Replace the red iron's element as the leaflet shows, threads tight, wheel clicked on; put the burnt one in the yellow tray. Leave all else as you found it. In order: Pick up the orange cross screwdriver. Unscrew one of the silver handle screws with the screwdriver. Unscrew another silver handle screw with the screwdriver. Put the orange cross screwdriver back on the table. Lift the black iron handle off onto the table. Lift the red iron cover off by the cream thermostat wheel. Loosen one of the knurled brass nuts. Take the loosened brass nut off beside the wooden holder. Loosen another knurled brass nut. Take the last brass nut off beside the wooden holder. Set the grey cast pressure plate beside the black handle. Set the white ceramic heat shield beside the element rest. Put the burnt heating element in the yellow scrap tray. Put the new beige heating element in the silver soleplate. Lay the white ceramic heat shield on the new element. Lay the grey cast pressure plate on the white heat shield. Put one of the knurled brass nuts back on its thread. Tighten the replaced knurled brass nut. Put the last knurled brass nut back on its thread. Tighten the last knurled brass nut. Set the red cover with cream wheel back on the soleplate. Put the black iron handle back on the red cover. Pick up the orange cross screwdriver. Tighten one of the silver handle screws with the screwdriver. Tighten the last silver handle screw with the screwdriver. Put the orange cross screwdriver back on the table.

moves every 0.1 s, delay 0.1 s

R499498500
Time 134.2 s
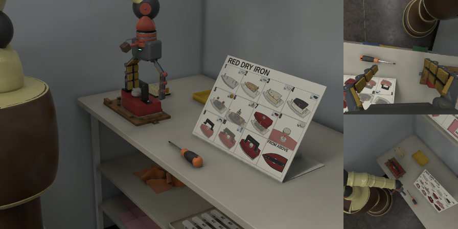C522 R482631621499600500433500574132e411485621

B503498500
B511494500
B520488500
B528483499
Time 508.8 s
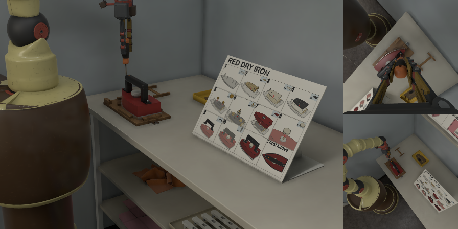C522 R457617716501600499527501596030e409480652

R500501499502514500500
hold
hold
R500501499501516501500
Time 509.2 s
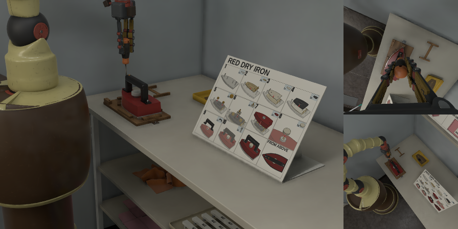C522 R457617716501600499553500585031e408480652

R501501498501528501500
R500501498501533500500
R500501498501532500500
R500501498500521500500
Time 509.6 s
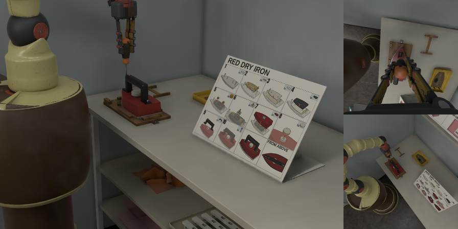C522 R457617716500600500576500565031e409480652

R500501498500510500500
hold
hold
R500501498500498500500
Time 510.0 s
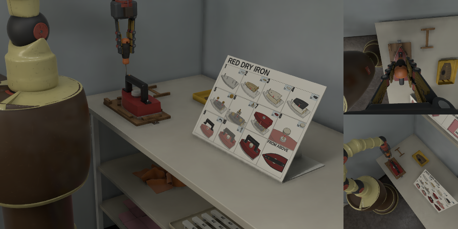C522 R457617716500600500586500552031e409480652

R500501499500494500500
R500501499500495500500
hold
hold
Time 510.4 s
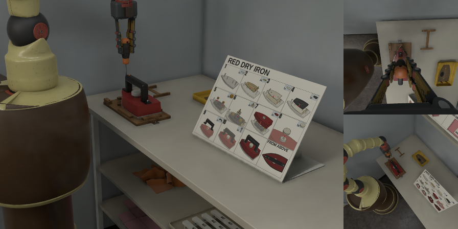C522 R457617716500600499583500556031e409480652

R500494498
R500486498
R500471498
R499461498500499500500
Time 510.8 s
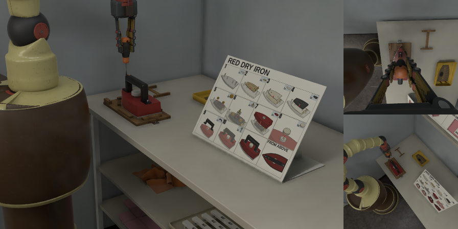C522 R457615716500600500583500556031e408479651

R500458497500496500500
R501462496500491500500
R504471493500479500500
R506482488499467501500
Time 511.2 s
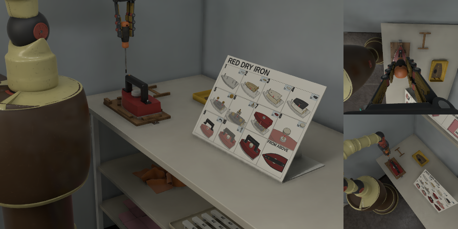C522 R457599715501600500579499561031e402476643

R508491485499458500500
R509497483500453500500
R508499482500450500500
R508498482499449500500
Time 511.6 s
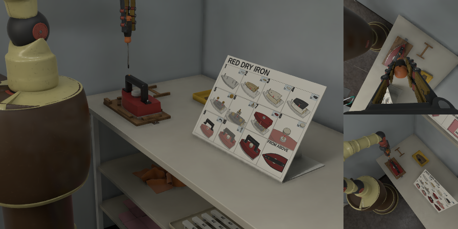C522 R460595710500600500531500595031e401475639

R509498482499449499500
R509499483499450499500
R508499482499450500500
R508498482499449500500
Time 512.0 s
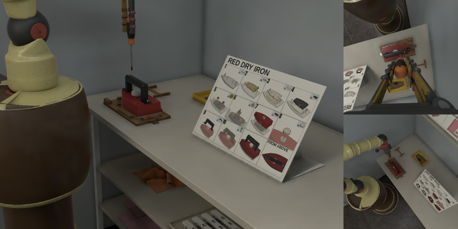C522 R464595703500600500456500590031e400474637

R509498483500449500500
R509498483500450500500
R509498482500450499500
R508498482499449499500
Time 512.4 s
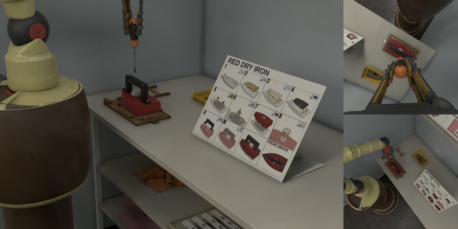C522 R468595696499600500406499534031e399474635

R508499482499449499500
R508499483499450500500
R508499483500450500500
R509498483500449500500
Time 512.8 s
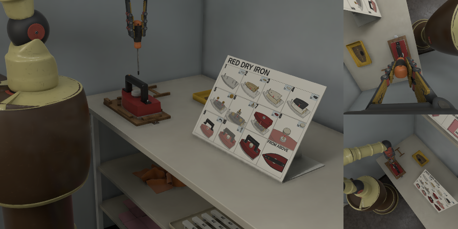C522 R471595688500600500409500460031e398474633

R509498482499449499500
R508499483499450499500
R507503483500452500500
R507509484500454500500
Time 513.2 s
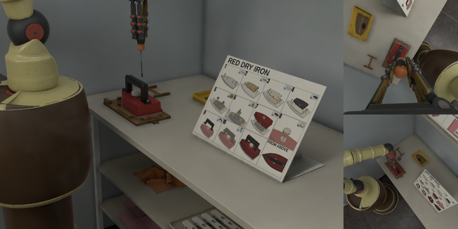C522 R475595681500600500462500408031e398474632

R507522487499461499500
R505532490499470499500
R502529493500481500500
R501519496500490500500
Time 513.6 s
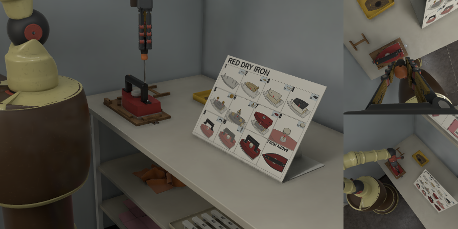C522 R478604676500600500519500402031e403475634

R500508498
R499502498500499499500
hold
R499498499
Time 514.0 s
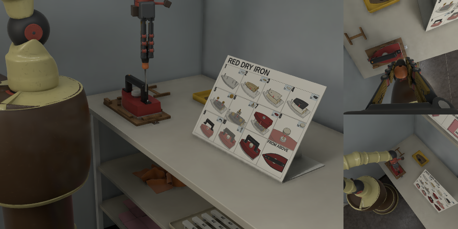C522 R478610675500600500528499404031e405476635

hold
hold
R500499499
hold
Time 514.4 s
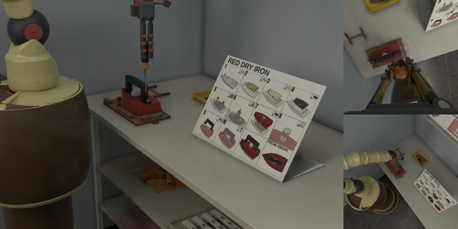C522 R478610675501600499528499404031e405476635

R500498499500499500500
R500498499
hold
hold
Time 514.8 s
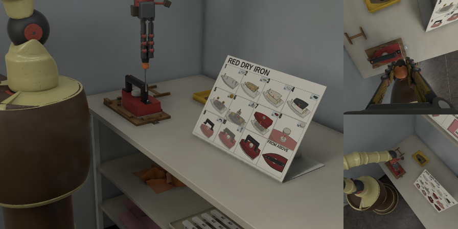C522 R479610675500600499529499404031e405476635

R501501502
R502505505
R503508507
R503509506501500500500
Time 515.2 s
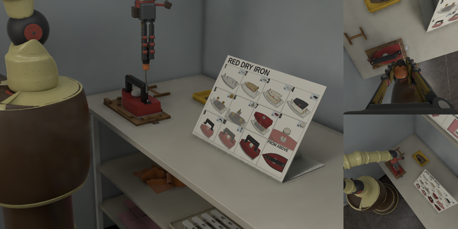C522 R479612677500600499529499404031e407477637

R501509503
R499508499
R499505499
R499503499
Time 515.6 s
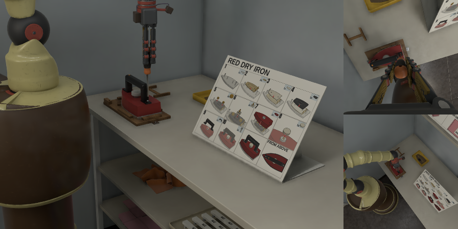C522 R480616678500600500529500404031e411478639

hold
R500501499
hold
hold
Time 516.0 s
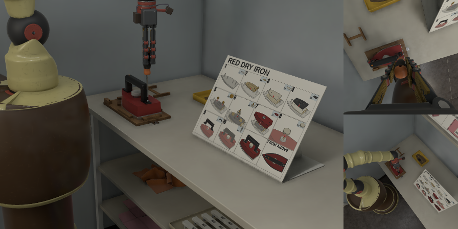C522 R480617678500600500529500404031e411478639

R499501499501523500500
R499501499501546500500
R499501499501555499500
R499501499501555500500
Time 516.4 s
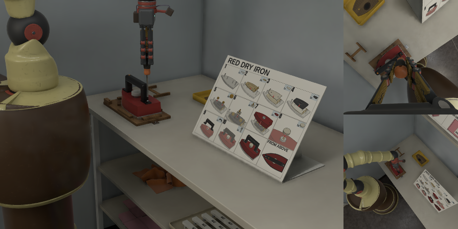C522 R480617678500600500486500401031e411478639

R500501499501555500500
R500501499501555500500
R500501499501556499500
R499501499501556499500
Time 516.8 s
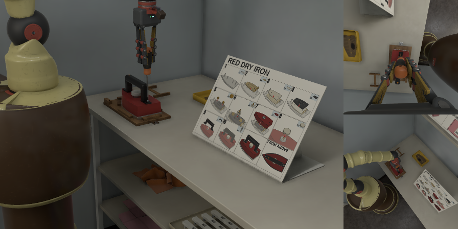C522 R480617678499600500418499443031e412478639

R499501499501555499500
R500501499500555499500
R500501499500555499500
R500501499501555499500
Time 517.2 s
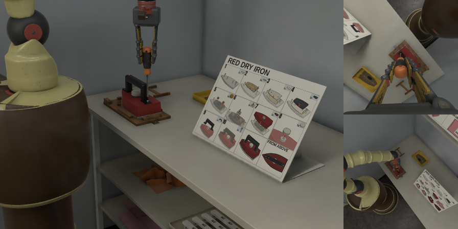C522 R480617678499600500403499522031e412478639

R500501499501555499500
R500501499500556499500
R500501499500556499500
R500501498500555499500
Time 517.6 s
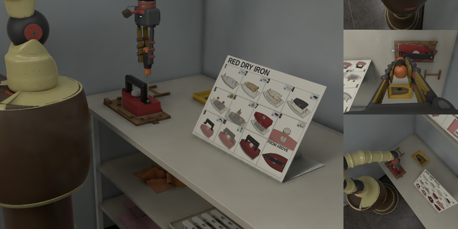C522 R480617678499600500460500592031e412478639

R500501498500555499500
R500501498500555499500
R500501498500555499500
R500501499500555499500
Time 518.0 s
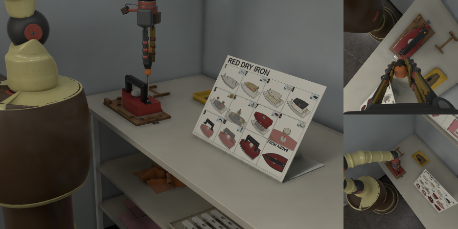C522 R480617678499600500530500595031e412478639

R499501499500556499500
R499501498500556499500
R500501498501555499500
R500501498500555500500
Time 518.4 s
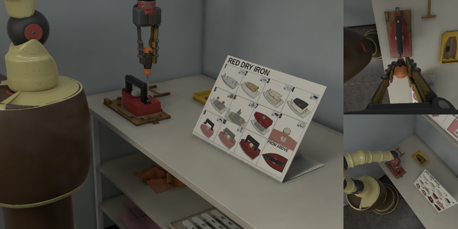C522 R480617678500600500591500542031e412478639

R500501499500555500500
R499501499500555499500
R499501499500555499500
R499501498500552499500
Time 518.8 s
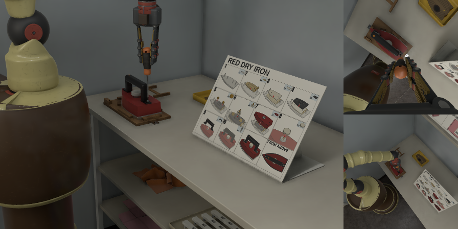C522 R480617678499600500592500462031e412478639

R500501498501533499500
hold
R500501499500502499500
hold
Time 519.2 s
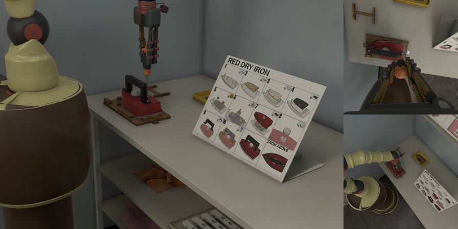C522 R480617678499600500571501429031e412478639

hold
R499497499
R499494499500496499500
R499493499500476499500
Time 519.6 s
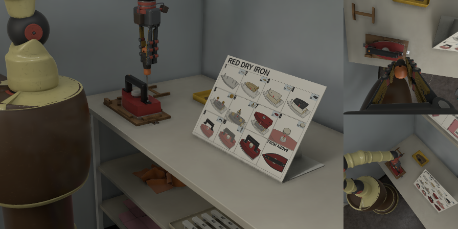C522 R480616678500600500571500430031e411478639

R499496499500454500500
R499498499500444500500
R500498499500442500500
R499498499500442500500
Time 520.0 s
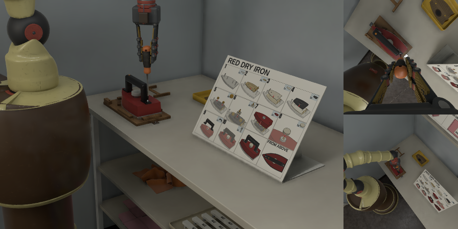C522 R480615678500600500600500490031e410478638

R499498499500442500500
R499499499500442500500
R500499498499442500500
R500498498499442500500
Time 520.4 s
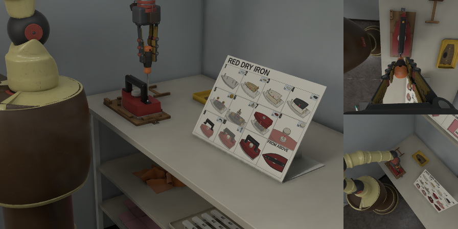C522 R480615678500600500571500570031e410478638

R499498499500442500500
R499498499500442500500
R499499499500442500500
R500499499500442500500
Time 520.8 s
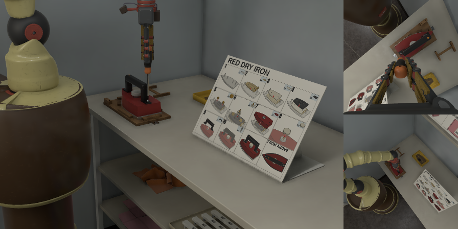C522 R480615678500600500491500600031e410478638

R500498499500442500500
R500498499500442500500
R500498499500441499500
R500499499500441499500
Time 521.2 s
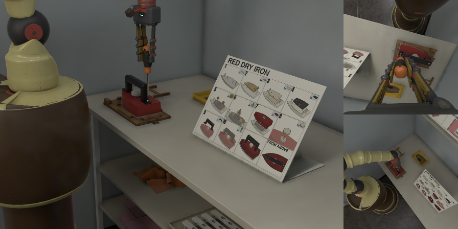C522 R480615678500600500418500557031e410478638

R499499499499442500500
R499498499499442500500
R500498499500442500500
R500499499500442500500
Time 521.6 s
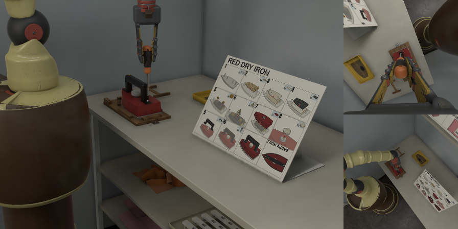C522 R480615678500600500404500472031e410478639

R499501499500446500500
R499503499500466500500
R499504499
R500502499501498499500
